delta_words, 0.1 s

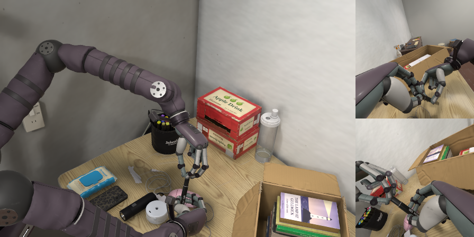R 29 830 744, -22 35 91, 96 22 15, 8, tips 14 30 140, 25 54 141, 7 53 140, -9 37 58, -23 36 52. L 38 761 780, -10 91 -40, -85 13 52, 2, tips 15 -33 139, 23 -46 140, 6 -54 140, -9 -36 57, -23 -35 52. Camera 1016, 1 58 81, 100 -1 0

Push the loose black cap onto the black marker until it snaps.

R right 0 open 3t500498500i500503500m500503500r500500500l500499500 L right 0 close 2t500491497i499501499m500508496r500500500l500501501
